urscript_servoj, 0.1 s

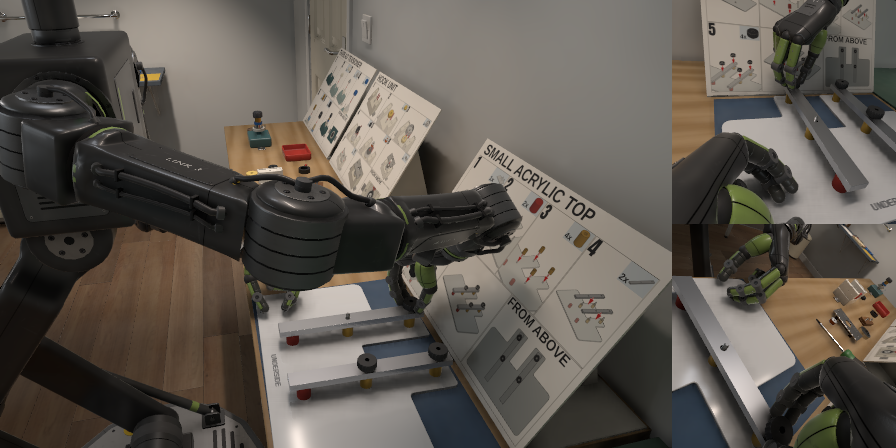R joints 79 41 -92 65 124 -81 -99, 501 -223 59, 1 1 -100, -44 90 1, 19, tips 15 30 124, 23 63 125, 6 65 125, -10 40 61, -21 40 56. L joints 2 10 -60 123 -10 -62 78, 291 -137 28, -1 -71 -71, -100 2 -1, 20, tips 15 -29 124, 24 -64 125, 6 -64 126, -10 -40 67, -21 -39 60. Torso joints 406. Base. Camera 230 -824 544, 21 86 -47, 97 -24 0
servoj([1.3806, 0.7134, -1.6044, 1.1291, 2.1675, -1.4165, -1.7308]) # right
rq_move(205) # right
set_thumb([0.015, 0.030, 0.124]) # right
set_index([0.023, 0.063, 0.125]) # right
set_middle([0.006, 0.065, 0.125]) # right
set_ring([-0.010, 0.040, 0.061]) # right
set_little([-0.021, 0.040, 0.056]) # right
servoj([0.0382, 0.1745, -1.0432, 2.1451, -0.1802, -1.0802, 1.3676]) # left
rq_move(202) # left
set_thumb([0.015, -0.029, 0.124]) # left
set_index([0.024, -0.064, 0.125]) # left
set_middle([0.006, -0.064, 0.126]) # left
set_ring([-0.010, -0.040, 0.067]) # left
set_little([-0.021, -0.039, 0.060]) # left
set_torso([0.406])
set_base([0.000, 0.000, 0.0000])

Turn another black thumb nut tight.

servoj([1.3681, 0.8808, -1.6088, 1.3812, 2.1113, -1.0735, -1.2785]) # right
rq_move(242) # right
set_thumb([0.016, 0.048, 0.119]) # right
set_index([0.023, 0.058, 0.124]) # right
set_middle([0.006, 0.056, 0.122]) # right
set_ring([-0.010, 0.040, 0.059]) # right
set_little([-0.020, 0.041, 0.054]) # right
servoj([0.0384, 0.1761, -1.0415, 2.1331, -0.1725, -1.0816, 1.3680]) # left
rq_move(196) # left
set_middle([0.005, -0.068, 0.128]) # left
set_ring([-0.010, -0.040, 0.066]) # left
set_base([0.000, 0.000, 0.0004])
